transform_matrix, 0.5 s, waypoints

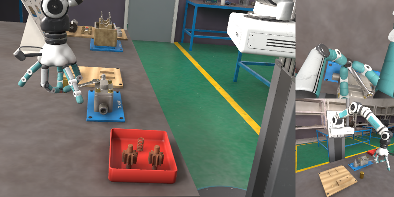R 670 258 76, -4 -3 -100, -41 -91 5, 18, tips 0 -7 131, 112 -36 130, 13 19 133, -14 16 133, -112 -36 130. Camera 346 1198 441, 6 -94 -35, -99 -10 9
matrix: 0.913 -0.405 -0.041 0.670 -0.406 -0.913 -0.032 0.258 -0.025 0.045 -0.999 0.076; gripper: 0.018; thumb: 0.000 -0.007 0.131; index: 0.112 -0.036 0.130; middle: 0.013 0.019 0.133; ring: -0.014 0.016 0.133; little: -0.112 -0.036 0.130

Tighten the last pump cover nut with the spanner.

matrix: 0.901 -0.432 -0.042 0.672 -0.434 -0.901 -0.031 0.250 -0.024 0.047 -0.999 0.077; gripper: 0.003; thumb: 0.000 0.005 0.119; index: 0.112 -0.036 0.129; middle: 0.005 0.007 0.123; ring: -0.003 0.005 0.123; little: -0.112 -0.036 0.129
